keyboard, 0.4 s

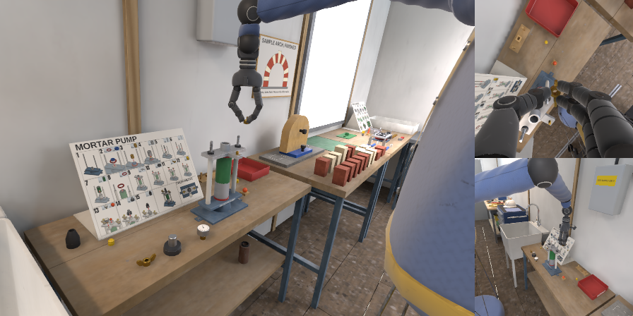R 49 183 1016, 7 100 2, 98 -6 -17, 8, tips 0 -16 176, 15 13 177, -15 15 178. Base. Camera 528, 3 33 94, 100 -9 0

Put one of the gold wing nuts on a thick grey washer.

> a23 f12 s51 k1 q25 l2 x8 B 0 0 -0.1
